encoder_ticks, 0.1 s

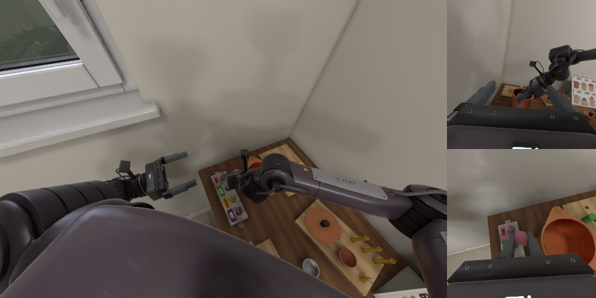R joints 70 18 -94 115 -58 -52 -49, 402 100 157, 50 37 -78, 60 -80 0, 24. L joints -53 3 49 137 -67 37 -154, 291 231 285, 73 -69 4, -69 -72 11, 110. Torso joints 794. Base. Camera 121 32 697, 55 24 -80, 41 -91 0
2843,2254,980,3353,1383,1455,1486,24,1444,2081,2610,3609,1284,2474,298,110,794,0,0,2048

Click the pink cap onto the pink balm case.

2816,2185,943,3289,1434,1413,1471,14,1444,2081,2610,3609,1284,2474,298,110,794,0,0,2048
